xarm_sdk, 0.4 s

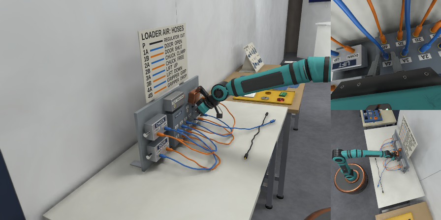R 834 156 114, 68 16 -71, -23 97 0, 28. Camera 63 1135 650, 66 -66 -36, -73 -68 -8
arm.set_servo_cartesian([834.3, 156.3, 113.8, -179.8, 44.6, -166.7])
arm.set_gripper_position(216)

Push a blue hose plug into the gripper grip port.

arm.set_servo_cartesian([822.2, 153.3, 127.1, -179.8, 44.7, -168.2])
arm.set_gripper_position(186)
